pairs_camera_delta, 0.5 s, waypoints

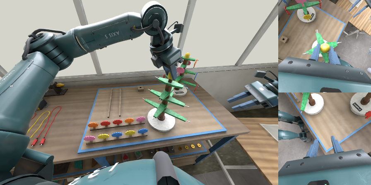R 460 57 452, -56 53 64, 27 -62 74, 42. L 133 -76 384, 46 54 70, 40 58 -71, 29. Base. Camera 526, 0 -77 -64

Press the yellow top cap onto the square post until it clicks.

R: position x=+0 y=+0 z=+0 | L: position x=+0 y=+8 z=+7 rotation rx=+0.0 ry=+0.0 rz=+0.0 grip=-28 | base forward=+0 left=+0 turn_left=+0.0
